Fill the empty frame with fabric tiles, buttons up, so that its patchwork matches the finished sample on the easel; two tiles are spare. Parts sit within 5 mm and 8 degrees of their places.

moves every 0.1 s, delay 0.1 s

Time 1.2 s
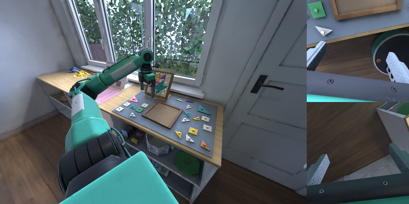C534 R616579267501600501441499581110e635535176 L489577394500600500559500420110e410563366 E554533

R524516442e497519442
R524516442e493520442
R524516442e489521444
R524516442e484519444
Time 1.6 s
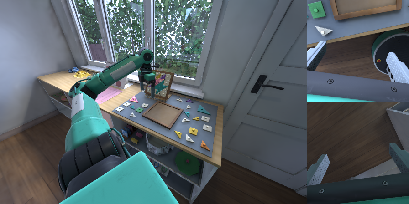C534 R626586243500600501441500581110e632544150 L489577394500600500559500420110e410563366 E554533

R524516442e480519446
R523516442e477519450
R524516443499500501500e475518453
R524516443
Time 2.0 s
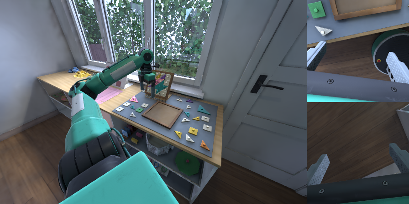C534 R637593218500600501441499581110e622552127 L489577394500600500559500420110e410563366 E554533

R523516444
R522515445
R518512455
R513508468
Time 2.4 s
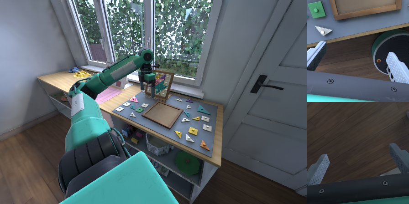C534 R647600196499600501441499581110e610559112 L489577394500600500559500420110e410563366 E554533

R507504482
R503501493
hold
hold
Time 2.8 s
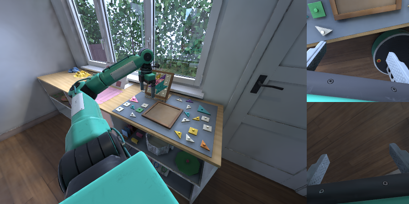C534 R649601191500600500441500581110e607560109 L489577394500600500559500420110e410562366 E554533

hold
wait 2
R498499499
hold
hold
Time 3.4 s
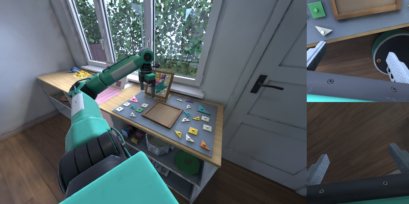C534 R648601191500600500441500581110e607560109 L489577394500600500559500420110e410563366 E554533

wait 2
L500500499
L500501499
L501503499
L502504498
L502505498
